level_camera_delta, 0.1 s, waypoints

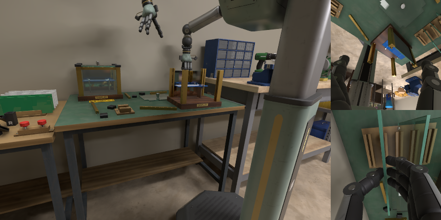R 157 93 1309, 0 100 -1, 41 -1 -91, 1, tips 0 -11 146, 23 8 147, 0 8 147, -23 8 147. L -66 -144 1021, 27 95 -12, 47 -2 88, 126, tips 0 76 145, 23 -102 129, 0 -74 147, -23 -100 132. Base. Camera 1027, 1 29 96, 100 -3 0

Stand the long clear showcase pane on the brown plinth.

R500500500501500499499t500512493i500495497m500494497r500495497 L499500500t500500500i500499500m500500500r500496496 B500500500
